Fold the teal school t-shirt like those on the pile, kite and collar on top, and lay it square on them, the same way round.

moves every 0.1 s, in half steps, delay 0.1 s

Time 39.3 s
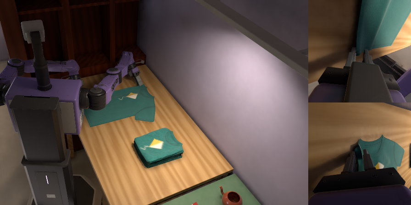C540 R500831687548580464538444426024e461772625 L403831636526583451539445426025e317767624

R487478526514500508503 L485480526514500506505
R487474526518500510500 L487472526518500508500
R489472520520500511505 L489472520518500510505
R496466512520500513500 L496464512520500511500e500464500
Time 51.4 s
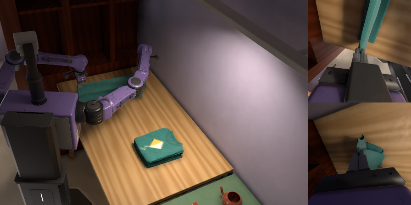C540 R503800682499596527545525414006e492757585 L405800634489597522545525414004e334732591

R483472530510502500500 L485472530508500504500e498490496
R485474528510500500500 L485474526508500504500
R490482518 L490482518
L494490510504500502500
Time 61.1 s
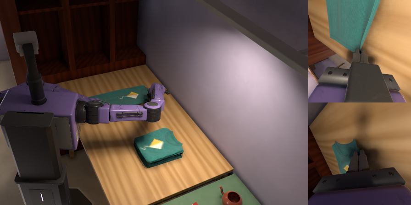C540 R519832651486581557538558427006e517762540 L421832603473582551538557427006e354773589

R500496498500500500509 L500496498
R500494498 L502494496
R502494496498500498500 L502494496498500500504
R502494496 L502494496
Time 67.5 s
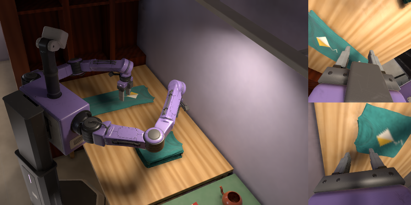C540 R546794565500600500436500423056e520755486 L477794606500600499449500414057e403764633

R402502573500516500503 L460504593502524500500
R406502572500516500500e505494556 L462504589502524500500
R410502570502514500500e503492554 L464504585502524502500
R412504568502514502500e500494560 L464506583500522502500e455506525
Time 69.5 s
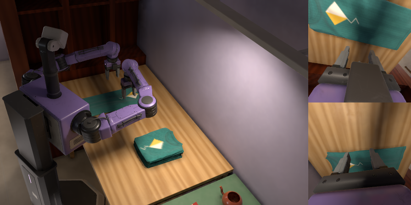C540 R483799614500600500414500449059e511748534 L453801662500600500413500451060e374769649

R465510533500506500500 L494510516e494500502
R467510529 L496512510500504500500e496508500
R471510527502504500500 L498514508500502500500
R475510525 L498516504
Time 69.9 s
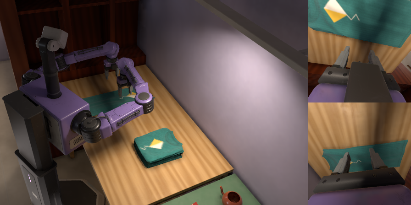C540 R477800620500600500412500452059e507748541 L452802664500600500411500453060e373769649

R479512523 L500518502
R481512522500502500500 L500522498
R485514520e488516518 L500526498
R488518518e488516518 L500530498
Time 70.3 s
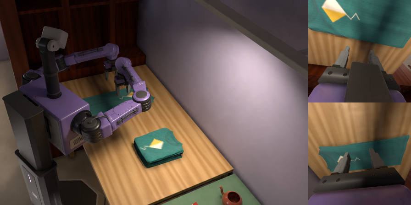C540 R474803624500600500412500453059e504749545 L452806665500600500411500454060e373770649

R492524516e492518512 L500534498
R492536514e492522512 L502538496
R494546514 L504540492
R494556512 L504542490
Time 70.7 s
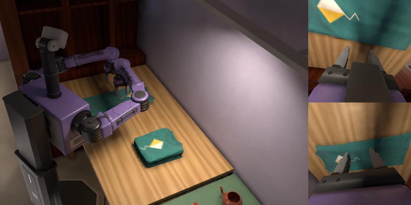C540 R472807626500600500411500454059e502752548 L452812664500600500411500454060e372774648

R496562510 L506544488
R496564508 L506544486e502528492
R496564504 L506542486
R498544502 L504528490
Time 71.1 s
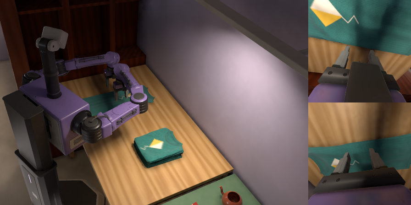C540 R471819628500600500411500454059e500758550 L454820662500600500411500454060e372779647

L502514494
hold
R500500500 L500500498
R500500500
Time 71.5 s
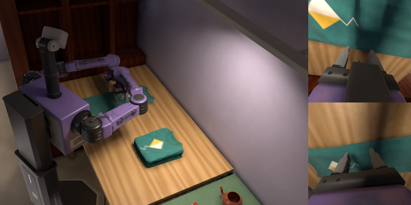C540 R471822628500600500411500454059e500759550 L454822661500600500411500454060e372780647

R500504500e500510500 L500504500
R500518500 L502518500500502500500
R498532498500502500500 L502532500
R498542498500504500500 L504542500500504500500
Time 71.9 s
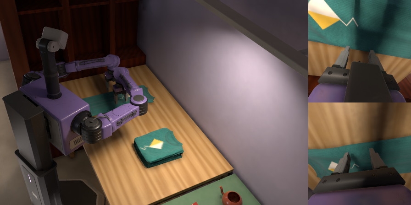C540 R471824628500600500411500454059e500761550 L454823661500600500411500454060e372781647

R498544498500504500500 L502544500
R498538498 L502538498500504500500
R498530498500502500500 L500530498
R498522500e498518498 L500522500e500514492
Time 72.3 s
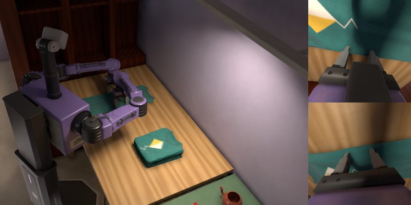C540 R470831628500600500410500456059e500764550 L455831661500600500410500456060e373784646

R500516500 L500516500e500512492
R500514500 L500514500
R502512500 L502512500
R500512500 L502510500
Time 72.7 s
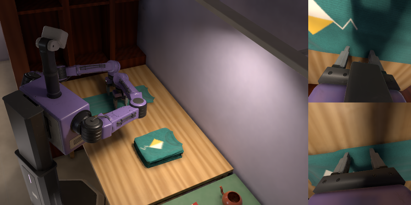C540 R470834628500600500410500456059e499766550 L455834661500600500410500456060e373785645

R500508500 L500508500
R500508500
L500506500
hold
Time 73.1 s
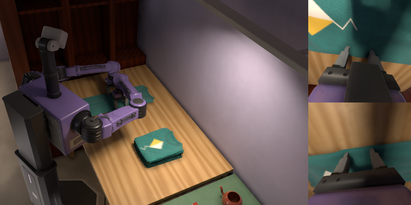C540 R470834628500600500410500456059e499767550 L455835661500600500410500456060e373786644

hold
hold
R502506500500500500493 L500504500500500500490
L500504500500500500490
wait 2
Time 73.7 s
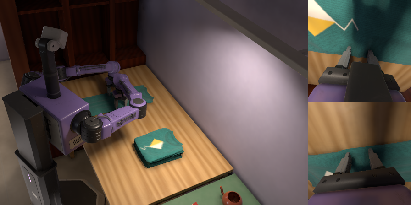C540 R470834628500600500410500456052e499767550 L455835661500600501410500456051e373786644

R502506500500500500492 L500504500498500500493
hold
hold
hold
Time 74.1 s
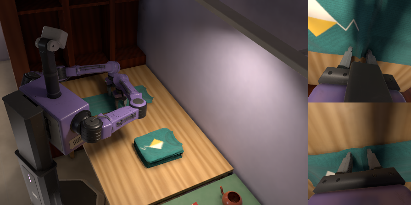C540 R470834628500600500410500456044e499767550 L455835661500600500410500456044e373786644

R500506500500500500491 L500506500500500500492
hold
hold
hold
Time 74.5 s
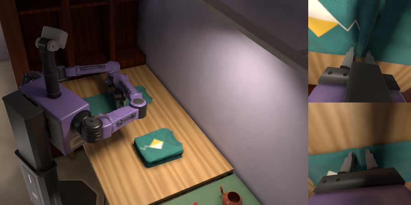C540 R470834628500600501410500456035e499767550 L455835661500600501410501457036e373786644

R502506500498500500492 L500504500498500502492
hold
hold
L500506500500498500500
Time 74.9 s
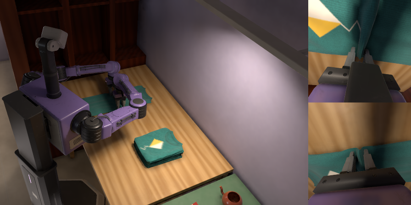C540 R470834628500600500410500456027e499767550 L455835661500600500410500457028e373786644

hold
R502506500500500500492 L500506500500500500491
hold
hold
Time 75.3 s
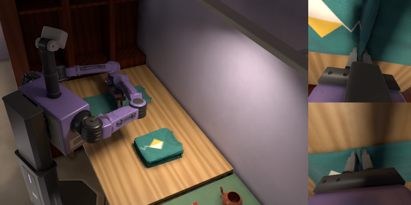C540 R470834628500600500410500456020e499767550 L454835661500600500410500456019e373786644

hold
R500506500500502500490 L500504500500500500490
R500506500500502500490 L500504500500500500490
R502508500500500500495 L500506502500498500495
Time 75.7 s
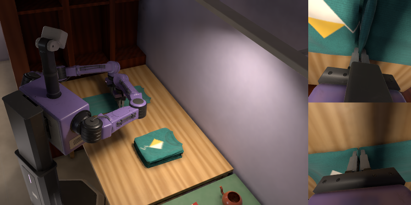C540 R470834628500600500410500456011e499767550 L454834661500600500410500457010e373786644

R502506500498500500495 L502506502498498500495
hold
hold
R502508500500500500500
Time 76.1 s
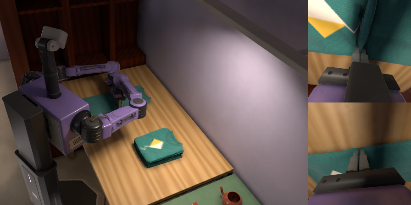C540 R470834628500600500410500456008e499767550 L455834661500600500410500456007e373786644

L500506500
hold
hold
R502500500 L502500502
R504494500 L502494502
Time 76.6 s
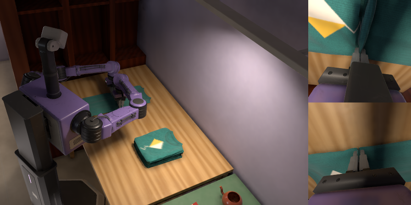C540 R470834628500600501410500456008e499767550 L455834661500600500410500456007e373786644

R506488502 L506486504
R508482502 L508480504
R508476502 L510474504e512492500
R510474504 L508474504e512492500
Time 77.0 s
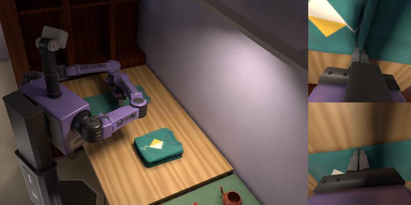C540 R471833628500600500410500456008e500766550 L455833662500600500410500456007e373785645

R514472506500500498500 L510472506e514492498
R516470506 L514470508502500500500
R520466509500500496500e500486500 L520466509502500498500
R524464511502500496500e500488502 L526464511504500496500
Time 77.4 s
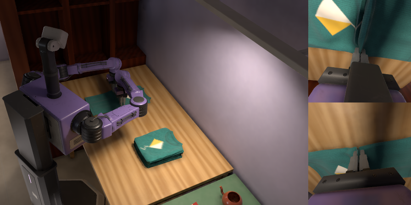C540 R473828629500600500410500456008e500763550 L457828663500600500410500456007e376783645

R530462513502500494500e500486500 L528462513504500494500
R532460515504500492500 L532460515504500492500
R534456517504500492500 L534458515504500490500
R534454517504500490500 L536454517504500490500
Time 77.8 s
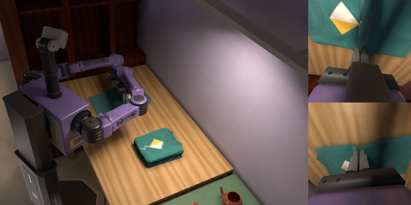C540 R478822631503600501410504456008e500760550 L462822665503600502410503456007e379780645

R536454517504500490500 L536454517504500490500
R536454517504500490500 L536454517504500490500
R534456517504500490500e496482502 L534456515504500490500
R532456515504500492500e498484502 L532454515504500492500e524484491
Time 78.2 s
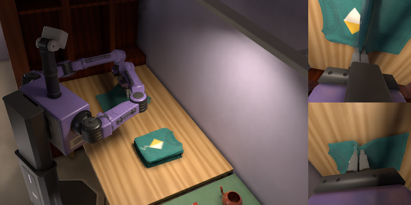C540 R484814634509600504411510456008e499756551 L468814668508600504411509456007e383776644

R530456513504500492500e498486502 L530454513504500492500e524480493
R530456513504500492500 L530454513504502492500e524482491
R528454513504500490500 L528454515506500492500
R528454515504500490500 L528456513504500492500
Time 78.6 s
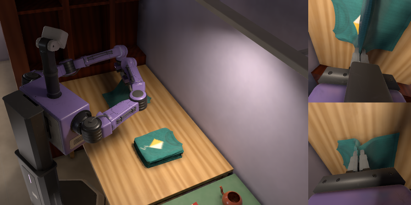C540 R490805637514599507411515456008e498752551 L474805671514599506411515457007e389771642

R528454515504500490500 L528454515504500490500
R528452515504500492500 L530452513504500490500
R528452513504500492500 L528452513504500490500
R526452511504500492500 L526452511504500492500
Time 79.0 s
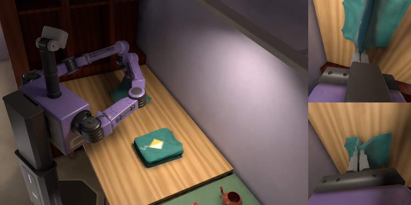C540 R494797640519598509412521457008e497748552 L478797673518598509412520457007e393766641

R524454511504500492500e492486504 L524452511504500492500
R520454509504500492500 L520452511504500492500
R516454508504500492500 L516454506504500494500
R512454506 L514454504504500494500
